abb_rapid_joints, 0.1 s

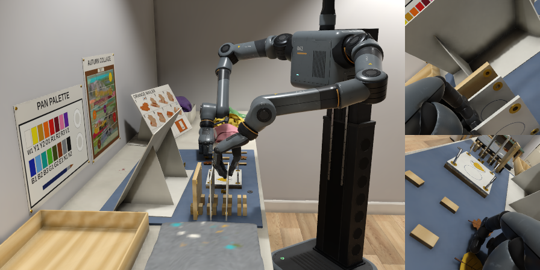R joints 58 73 -103 107 57 -8 12, 498 -220 15, 0 -1 -100, 59 81 0, 20, tips 17 20 108, 26 69 109, 6 44 73, -13 40 65. L joints 47 56 -53 81 75 -45 -4, 688 257 136, 0 0 -100, -84 55 0, 0, tips 16 -39 123, 24 -53 124, 6 -54 124, -13 -54 121. Torso joints 735. Base. Camera 1276 1236 557, -44 -86 -26, -89 46 -2
T_ROB_R: MoveAbsJ [57.8,72.7,-103.2,107.0,57.3,-8.2,12.3], vmax, fine, tool0;
T_ROB_R: g_MoveTo 19.8;
T_ROB_R: Set_thumb [17.1,20.0,107.7];
T_ROB_R: Set_index [25.9,68.7,109.1];
T_ROB_R: Set_middle [5.6,43.9,72.6];
T_ROB_R: Set_ring [-13.2,40.3,64.6];
T_ROB_L: MoveAbsJ [47.1,55.7,-52.8,80.8,74.7,-45.3,-4.2], vmax, fine, tool0;
T_ROB_L: g_MoveTo 0.0;
T_ROB_L: Set_thumb [16.2,-39.3,122.7];
T_ROB_L: Set_index [24.1,-53.4,123.8];
T_ROB_L: Set_middle [5.6,-53.8,124.3];
T_ROB_L: Set_ring [-13.2,-53.7,121.1];
Set_torso [734.6];
Set_base [0.0,0.0,0.0];

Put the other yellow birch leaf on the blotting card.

T_ROB_R: MoveAbsJ [57.7,72.7,-103.2,107.0,57.2,-8.1,12.3], vmax, fine, tool0;
T_ROB_R: g_MoveTo 19.1;
T_ROB_R: Set_thumb [17.1,20.4,107.5];
T_ROB_R: Set_index [26.0,67.5,109.0];
T_ROB_R: Set_middle [5.6,43.8,72.4];
T_ROB_R: Set_ring [-13.1,40.4,65.0];
T_ROB_L: MoveAbsJ [47.7,56.6,-52.2,82.1,74.9,-46.5,-3.3], vmax, fine, tool0;
T_ROB_L: Set_thumb [22.5,-73.2,104.0];
T_ROB_L: Set_index [22.6,-35.0,114.2];
T_ROB_L: Set_middle [5.6,-42.8,118.3];
T_ROB_L: Set_ring [-13.1,-47.6,118.7];
